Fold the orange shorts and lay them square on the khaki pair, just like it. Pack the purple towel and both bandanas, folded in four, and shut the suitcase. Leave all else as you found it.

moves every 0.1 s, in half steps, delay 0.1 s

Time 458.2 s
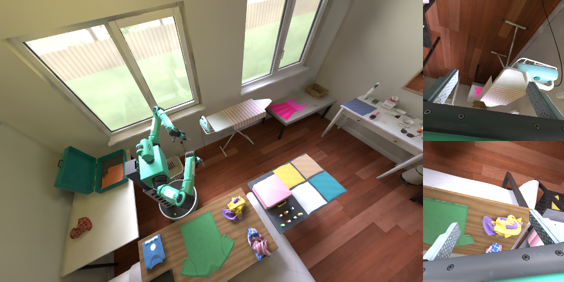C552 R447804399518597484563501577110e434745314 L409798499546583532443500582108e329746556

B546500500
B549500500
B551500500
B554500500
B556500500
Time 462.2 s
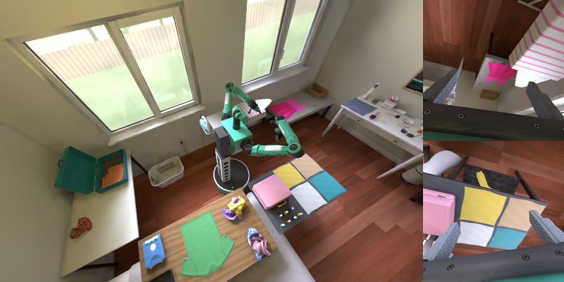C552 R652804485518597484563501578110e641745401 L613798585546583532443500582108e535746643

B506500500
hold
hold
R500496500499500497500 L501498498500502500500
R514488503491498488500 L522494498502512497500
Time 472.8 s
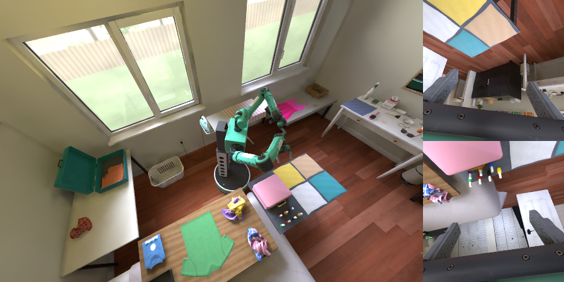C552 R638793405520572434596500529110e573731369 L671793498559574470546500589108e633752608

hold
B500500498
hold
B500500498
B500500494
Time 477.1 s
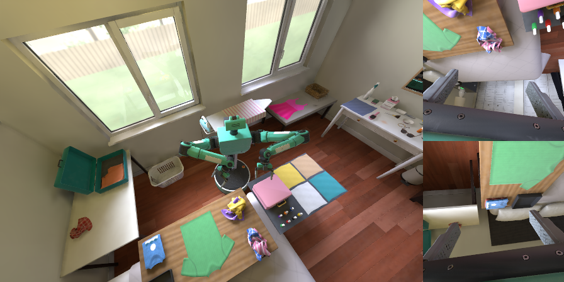C552 R484793363445572458561500420110e427731412 L583793365492574434599500489108e671752440

B500500488
B500500486
B500500485
B500500484
B500500483
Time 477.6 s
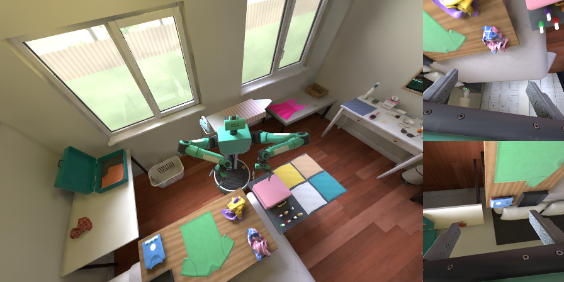C552 R478793365443572460557500418110e424731416 L577793363490574434599500484108e669752434

B500500483
B500500483
B500500483
B500500483
B500500484
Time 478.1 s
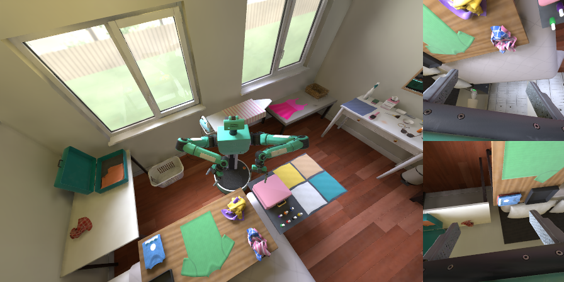C552 R471793368441572463552500415110e419731423 L570793361486574435598500479108e665752425

B500500486
B500500488
B500500490
B500500492
B500500494
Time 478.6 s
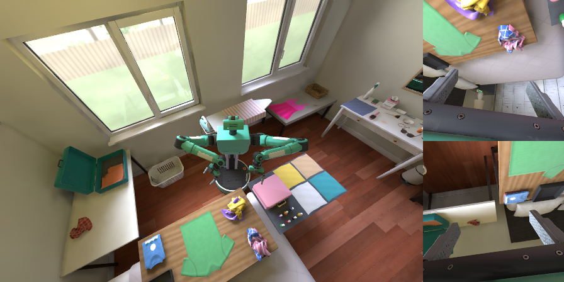C552 R464793372439572467548500412110e416731429 L562793359482574436596500474108e661752419

hold
hold
B500500500
B500500499
B500500498
B500500497
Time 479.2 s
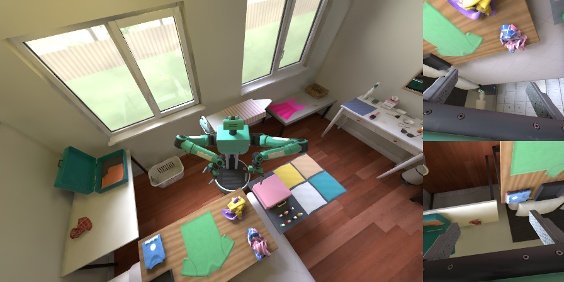C552 R463793373439572468547500412110e415731430 L560793358482574436596500472108e660752417

B500500497
B500500496
B500500496
B500500495
B500500495
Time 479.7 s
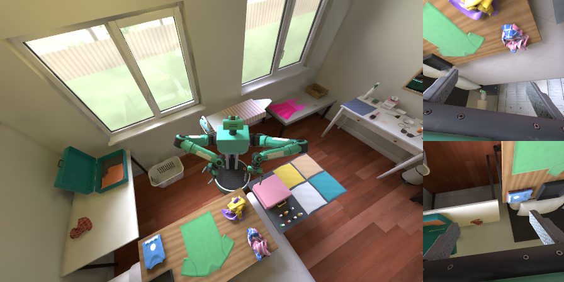C552 R461793374438572468545500411110e414731431 L559793358481574436596500471108e659752416

B500500494
B500500494
B500500493
B500500493
B500500493
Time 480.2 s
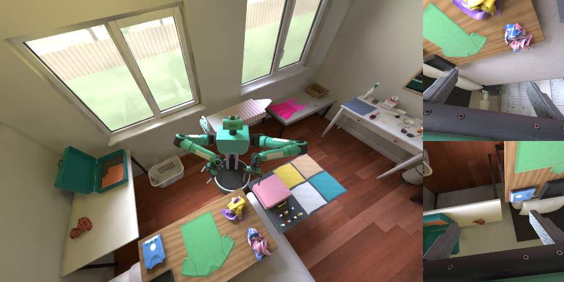C552 R459793375438572470544500410110e413731434 L556793358479574436595500469108e657752413

B500500492
B500500491
B500500491
B500500492
B500500491
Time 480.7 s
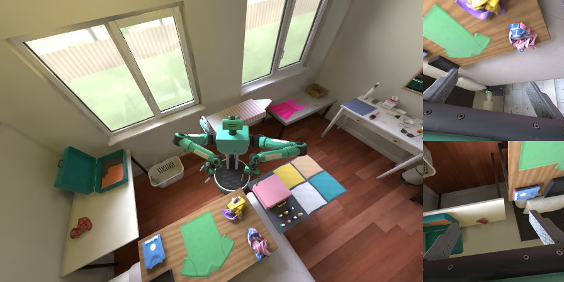C552 R455793377437572471541500409110e411731438 L552793357478574437594500467108e655752409

B500500491
B500500491
B500500491
B500500491
B500500491
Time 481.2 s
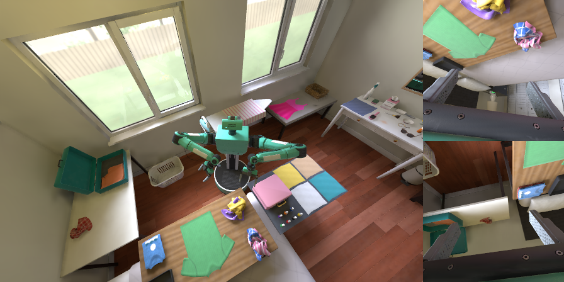C552 R451793380436572474538500407110e409731441 L547793356475574438593500463108e652752405

B500500490
B500500490
B500500491
B500500492
B500500492
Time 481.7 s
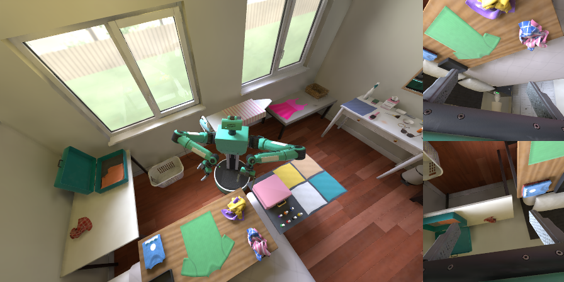C552 R447793383435572476535500406110e407731446 L542793356473574439592500460108e649752401

B500500492
B500500492
B500500492
B500500492
B500500493
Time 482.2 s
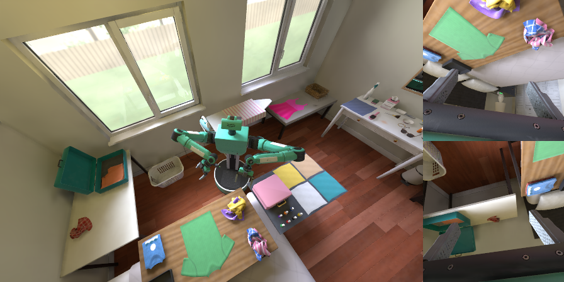C552 R444793385434572478532500405110e406731449 L538793355472574440591500457108e646752398

B500500494
B500500494
B500500494
B500500495
B500500496
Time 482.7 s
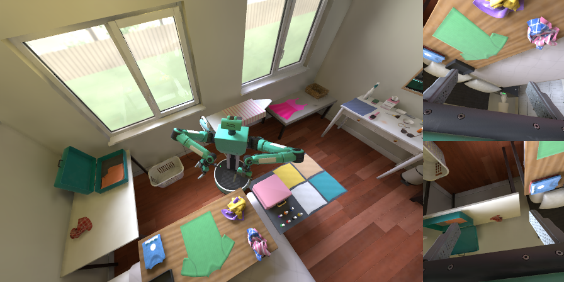C552 R442793387434572479530500405110e405731452 L535793355470574440590500456108e644752395

B500500496
hold
B500500498
B500500498
hold
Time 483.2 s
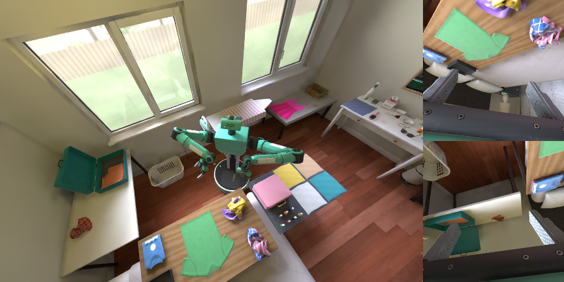C552 R440793388434572480529500404110e404731454 L533793355469574441589500454108e642752393

hold
B500500497
B500500490
B500500480
B500500469
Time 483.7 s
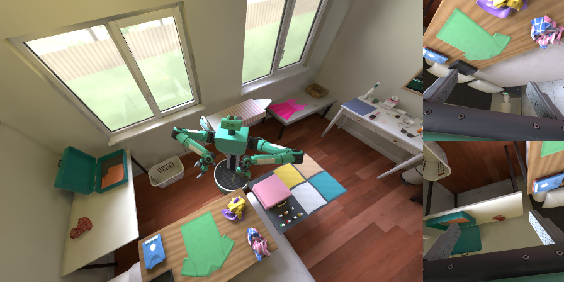C552 R439793390433572481527500404110e404731456 L531793355469574441588500453108e641752392

B500500458
B500500449
B500500440
B500500433
B500500427
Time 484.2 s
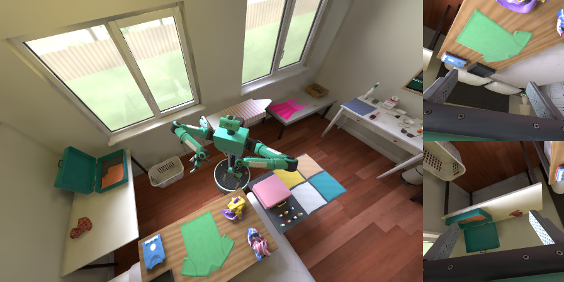C552 R423793406431572492511500401110e399731476 L509793357460574447580500440108e623752376

B500500423
B500500420
B500500418
B500500418
B500500419
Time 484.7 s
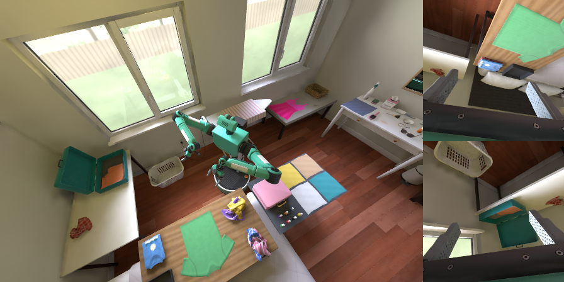C552 R402793439432572512483500401110e399731514 L471793369446574460560500420108e586752355

B500500422
B500500427
B500500433
B500500440
B500500448
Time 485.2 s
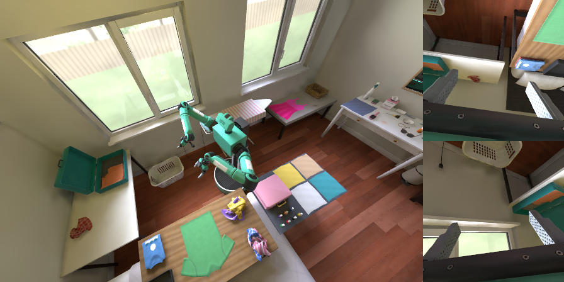C552 R391793477437572530457500410110e409731550 L438793390438574476535500406108e545752345

B500500457
B500500467
B500500478
B500500489
hold
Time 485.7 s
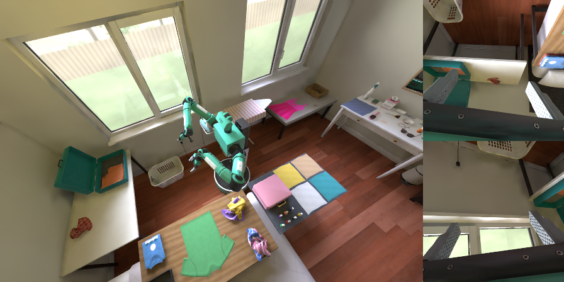C552 R390793496442572538445500417110e418731567 L424793404435574485522500402108e523752345

hold
hold
hold
hold
hold
B502500500
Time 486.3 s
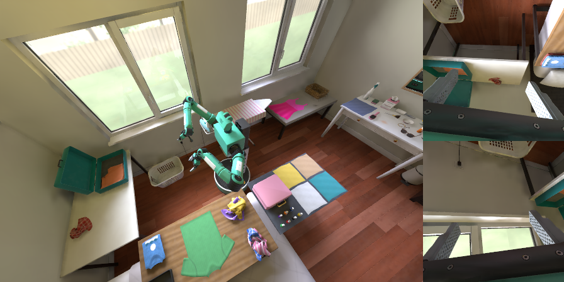C552 R390793498443572539444500417110e418731567 L424793405435574486521500402108e522752345

B506500500
B510500500
B514500500
B518499500
B522499500
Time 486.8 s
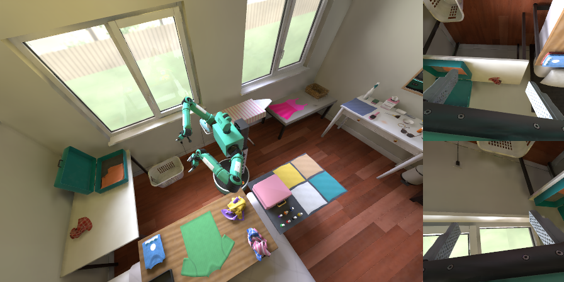C552 R386793496443572539444500417110e415732566 L419793403435574486521500402108e519752343

B525499499
B528500499
B532500500
B535500500
B539499500
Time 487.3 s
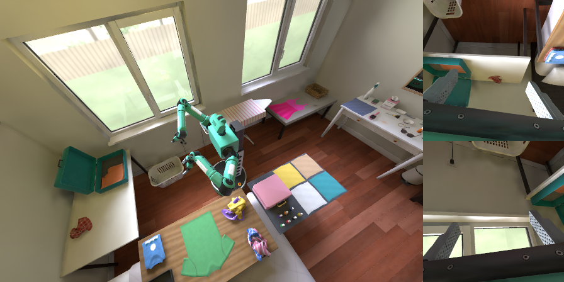C552 R374793491443572539444500417110e402731560 L408793399435574486521500402108e506752338

B542499499
B545499500
B548499499
B550499500
B553499499
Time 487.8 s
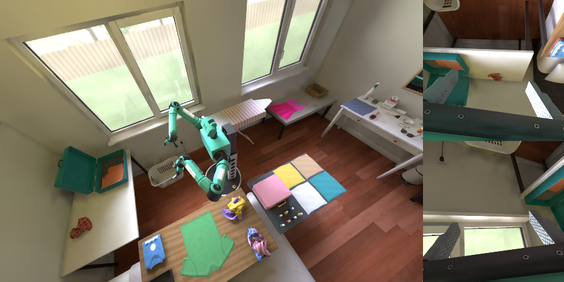C552 R351793482443572539444500417110e382731552 L384793389435574486521500402108e485752329

B555499500
B557498499
B559498500
B561499499
B562499500
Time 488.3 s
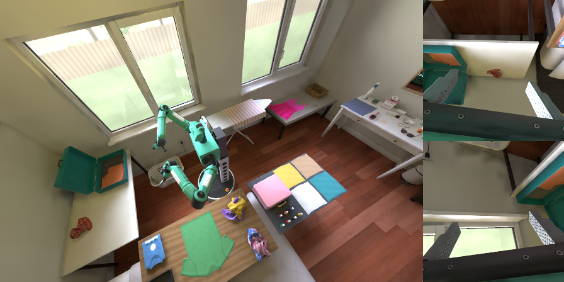C552 R324793471443572539443500418110e355731541 L357793378435574486520500402108e458752318

B564499499
B565498500
B566499499
B566499499
B567499499
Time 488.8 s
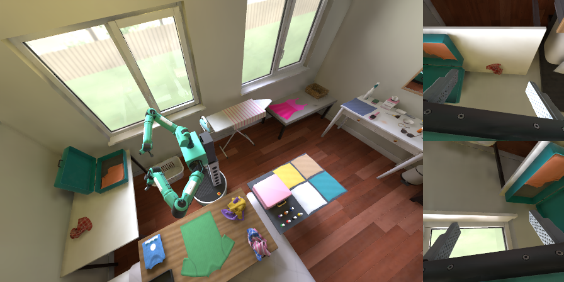C552 R292793458443572539443500418110e324731528 L325793365435574486520500402108e427752305

B567498500
B567498500
B567498499
B566499499
B566499499
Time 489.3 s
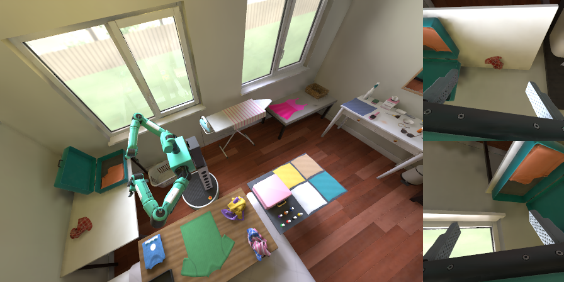C552 R260793445443572539443500418110e292731515 L292793352435574487520500402108e394752292

B564499500
B564499500
B562499500
B560498499
B559498499
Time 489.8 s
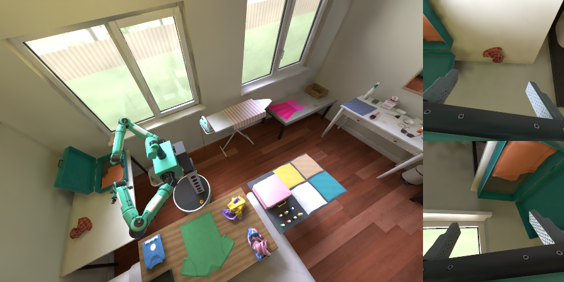C552 R229793432443572539443500418110e261731502 L261793339435574487520500402108e362752279

B557499499
B555499500
B552499500
B550499500
B547499499
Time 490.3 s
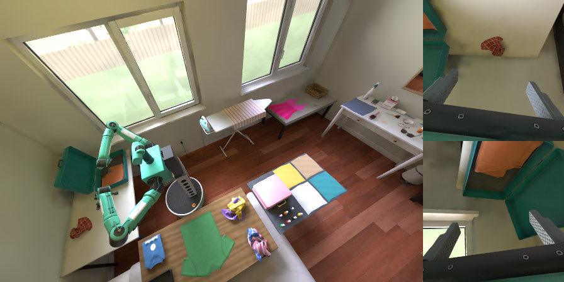C552 R204793423443572540443500418110e233731492 L237793329435574487520500402108e335752268

B544499499
B541499500
B538499500
B535499500
B532500499
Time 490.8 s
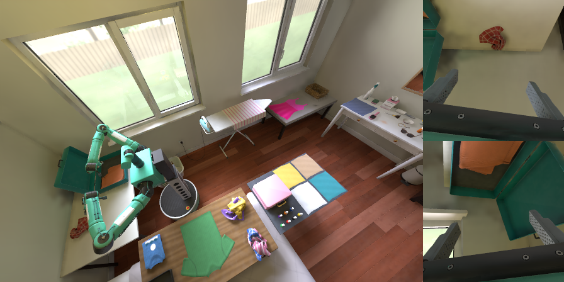C552 R182793414443572540443500418110e212731483 L214793320434574487519500402108e313752259

B528500500
B524499500
B520499500
B517500499
B513500500
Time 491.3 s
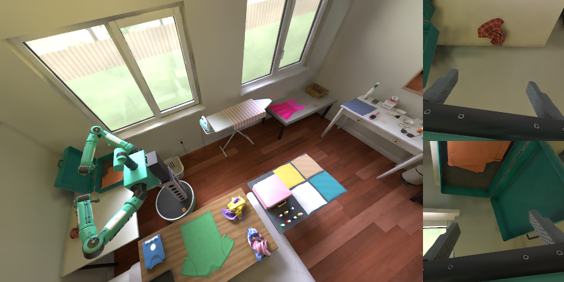C552 R169793409443572540443500418110e199731478 L201793316434574487519500402108e300752254

B509500500
B505500500
hold
hold
hold
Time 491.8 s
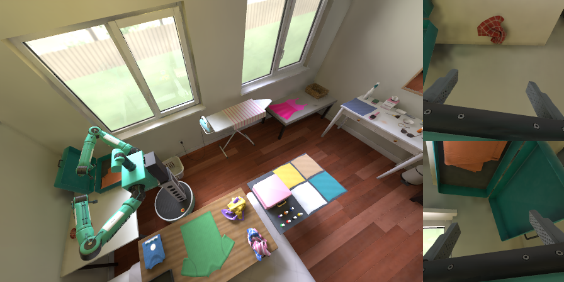C552 R166793408443572540442500418110e196731477 L198793314434574487519500402108e296752252

hold
hold
L462514502499512497500
L427530503498524492500
L407540503497528489500
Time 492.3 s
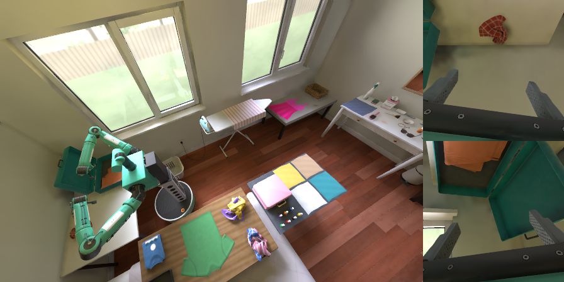C552 R167792408443572540442500418110e195731476 L194794314435575490514499401108e294753252

L407538503498528492500e436520512
L408536504498528492500e435520514
L411536503498530492500e431526516
L411536503498530492500e427532519
L411536503498528492500e427532523
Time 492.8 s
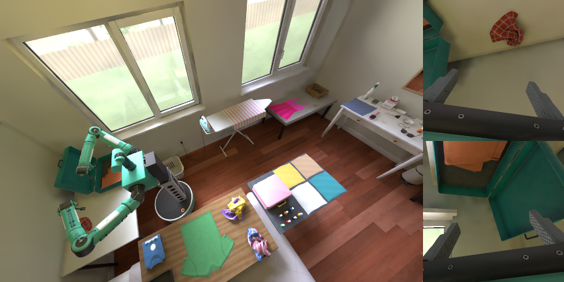C552 R166793408443572540443500418110e196731476 L171804314441580503491497400108e277759255

L409536502498528492500e424534529
L411536503498528492500e424538533
L411536503498528492500e421544538
L411536503498528492500e416548547
L410536500498528492500e417550554
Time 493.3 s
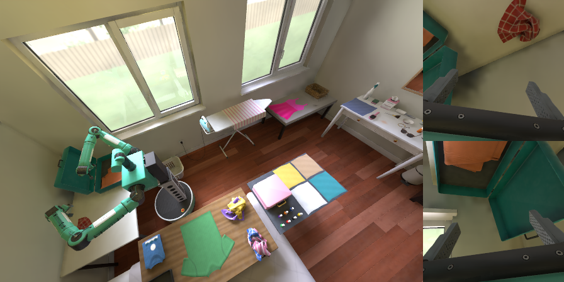C552 R166793408443572540443500418110e196731477 L147814314450585516465497406108e258768263

L410536500497528494500e415550565
L410536500497528494500e412552579
L415534500498528492500e412554595
L433528501498522495500e423542592
L451520502499516497500
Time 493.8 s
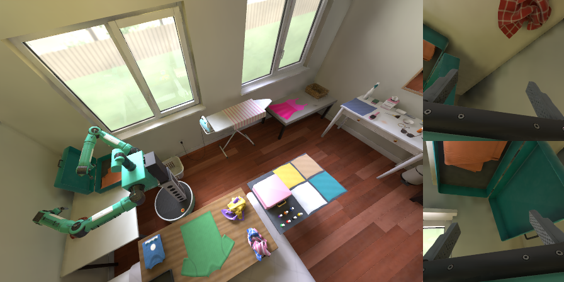C552 R166793408443572540443500418110e196731477 L122825314464590526440499420108e236780281

L462514499499512497500
L464514498497512496500
L475512500498510499500
L491506504
hold
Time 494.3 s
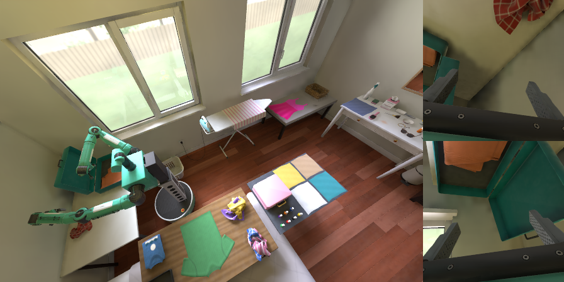C552 R166793408443572540443500418110e196731477 L112829314469591529432500427108e222787304

hold
hold
hold
hold
L509496500
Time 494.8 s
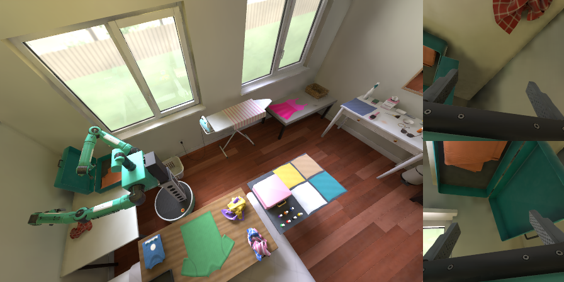C552 R166793408443572540443500418110e196731477 L112829314469590529432500427108e222787304

hold
hold
hold
hold
L524492502500494500500
L545488502500486500500
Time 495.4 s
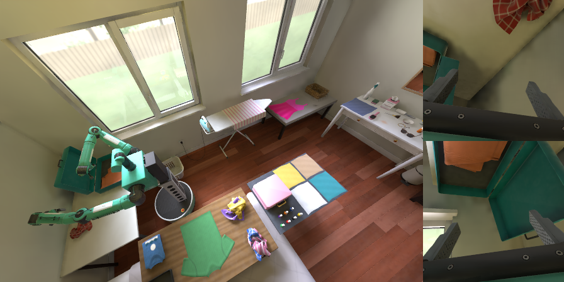C552 R166793408443572540443500418110e196731477 L112829313469590529432500427108e223787303

L558482496500484500500
L558484498500484500500e543474432
L568478501500480500500e553464431
L591474505500474500500e570456420
L608470503500470500500e582454420
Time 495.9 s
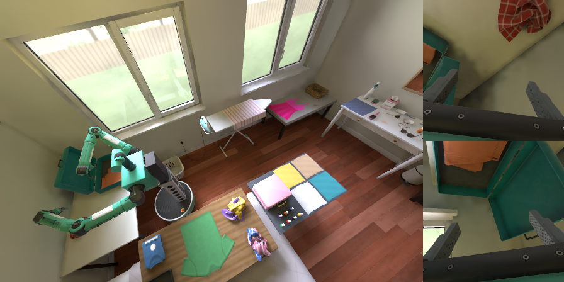C552 R166793408443572540443500418110e196731477 L125825314465591523444500417108e236780281

L614470502500466500500e582452431
L614470502500466500500e580452444
L614468502500466500500e577454453
L611470503500466500500e574458461
L611468503500466500500e573458468
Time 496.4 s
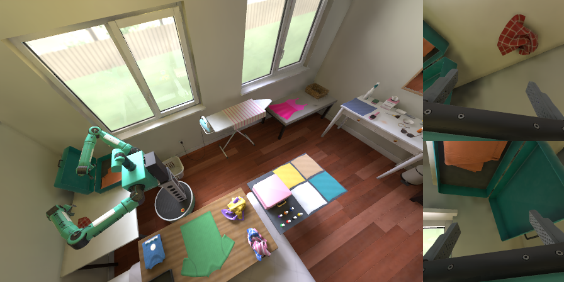C552 R167793408443572540442500418110e196731477 L153818315459590512470499405108e258766264

L612468501500466500500e572460474
L612468501500466500500e570464477
L614470502500466500500e568468481
L614470502500468500500e568470485
L614470502501466498500
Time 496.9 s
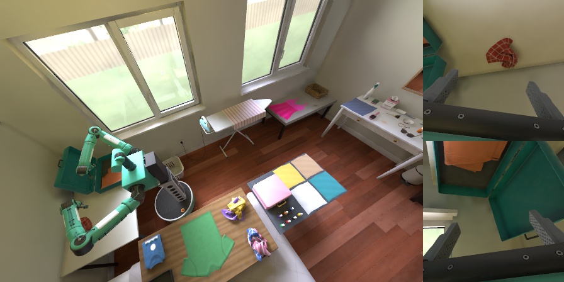C552 R167793408443572540442500418110e196731477 L179812315456590501498500400108e278756257

L612468501501466498500
L611468503498466499500
L614468502498466499500e563474498
L614468502500466500500e564476499
L614468502500466500500e564478501
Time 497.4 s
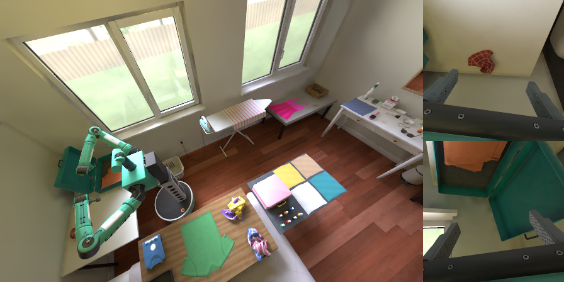C552 R166793408443572540442500418110e196731477 L211804316458590487530500405108e295750254

L584476501498474499500
L540488502
L508496502
hold
hold
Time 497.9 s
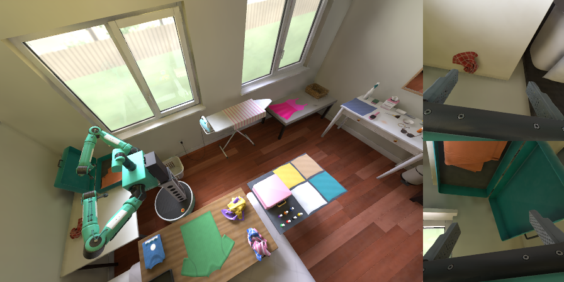C552 R167793408443572540442500418110e195731476 L228799316460589479547500412108e305746254

hold
hold
L503496504
hold
hold
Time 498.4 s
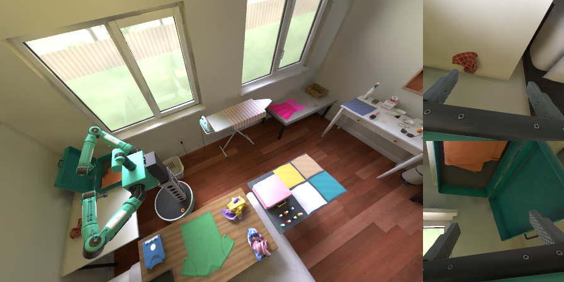C552 R167793408443572540443500418110e195731476 L228799317461590479547500411108e305746254

hold
L502498501
R502494501501498503500 L499494497498498503500
R500482500503486511500 L487478486491496516500
R497468498505476519500 L478462474485494526500
R497462498507470525500 L476452468480494532500
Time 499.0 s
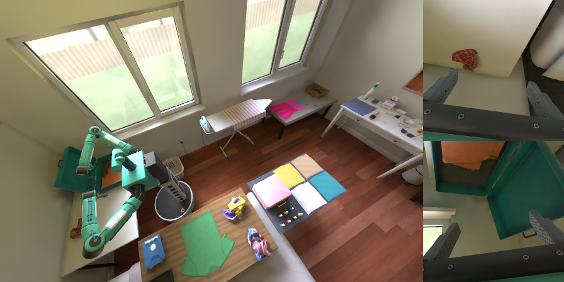C552 R166791407440570538446499416110e196731477 L226797315457587476548500412108e306746254

R495462497507470525500 L476452466479494534500
R496462495507470525500 L473452466479492534500e514492503
R494462494507470525500 L473452466480492532500e511492504
R496460495507470525500 L475450467479494534500e510496503
R497460496507470525500 L476450468479494534500
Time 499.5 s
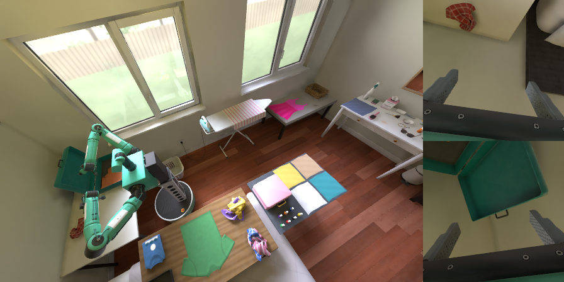C552 R164782406418552522471495404110e201729483 L219785306437566459554499416108e310744255

R498460495507470525500 L476448468479492534500
R497462494507470525500 L478448469479492534500
R497462494507470525500e515506538 L478450469479494534500
R499464493506474522500 L482454471482494531500
R504476497504484514500 L489470482489496519500
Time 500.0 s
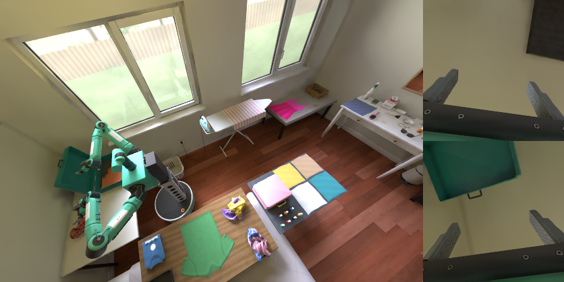C552 R163773404406534503496497400110e205730493 L214774298425539446559499419108e311745255

R503492499502494505500
R502498501
hold
hold
hold
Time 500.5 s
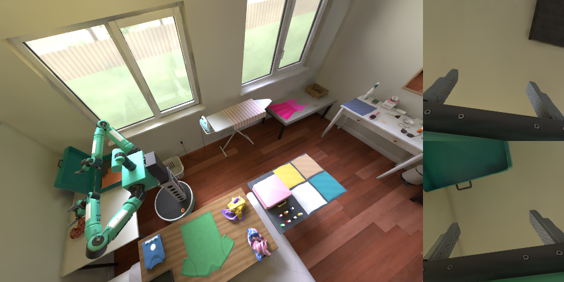C552 R163769403404526494506500400110e206731496 L211769294423526442560501420108e311745254

hold
R503498502 L502500501
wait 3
B500500501
B500500504
B500500507
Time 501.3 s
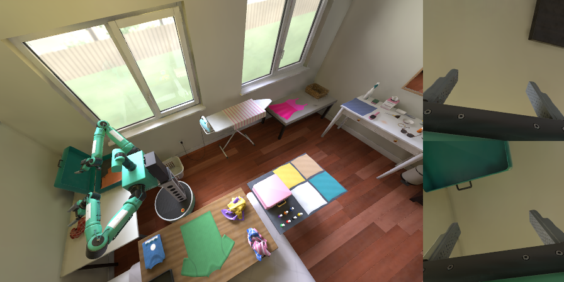C552 R163769403404526494506500400110e206731496 L211769294423526442561501420108e311745254

B500500511
B500500515
B500500520
B500500523
B500500527
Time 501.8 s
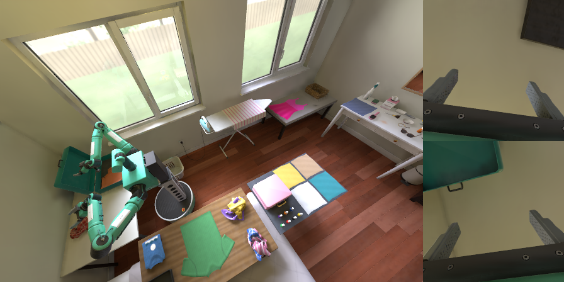C552 R163769397404526490511500401110e202731491 L216769290426526438564501423108e317745255

B500500531
B500500534
B500500537
B500500541
B500500545
